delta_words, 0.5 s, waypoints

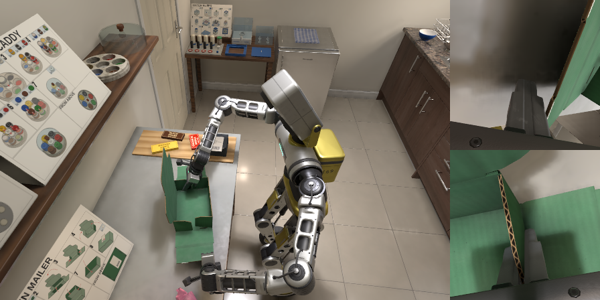R -202 1137 868, -45 88 -17, -15 12 98, 2. L -70 1123 486, -10 77 63, -12 -64 76, 0. Base. Camera 1156, 0 71 71, 100 0 0

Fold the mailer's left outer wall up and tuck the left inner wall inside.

R down 4 near 1 tipaway 6 tipleft 1 close 2 L left 21 up 37 away 23 tipaway 0 open 43 B500500500
